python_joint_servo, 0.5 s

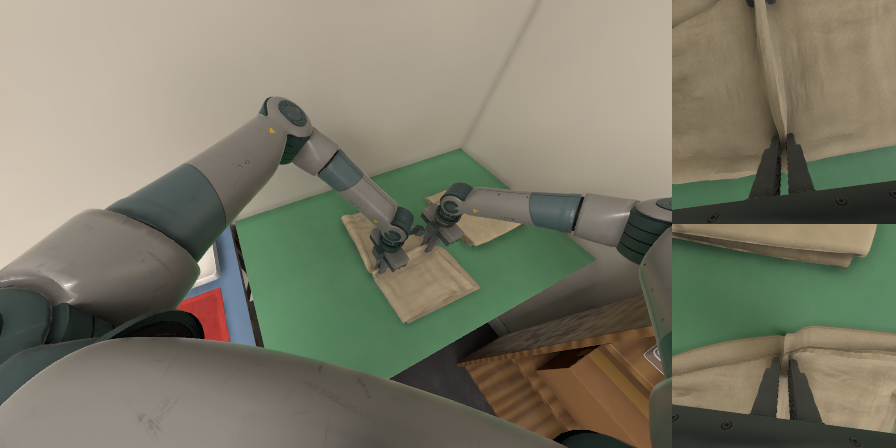R joints 77 32 -111 89 -103 62 113, 606 -197 18, 1 0 -100, -77 -64 0, 12. L joints 84 2 -126 96 -102 54 50, 482 -48 17, 0 0 -100, -77 -64 0, 9. Torso joints 806. Base. Head 14 54. Camera 125 17 741, 56 14 -82, 25 -97 0
right.servo_j([1.340, 0.560, -1.945, 1.557, -1.793, 1.077, 1.966])
right.gripper.move(0.012)
left.servo_j([1.464, 0.029, -2.206, 1.676, -1.783, 0.951, 0.874])
left.gripper.move(0.009)
torso.move(0.806)
base.move(0.000, 0.000, 0.000)
head.move(0.250, 0.951)

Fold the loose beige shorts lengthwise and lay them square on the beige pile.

right.servo_j([1.335, 0.561, -1.943, 1.544, -1.787, 1.072, 1.951])
right.gripper.move(0.006)
left.servo_j([1.459, 0.028, -2.209, 1.667, -1.778, 0.953, 0.866])
left.gripper.move(0.008)
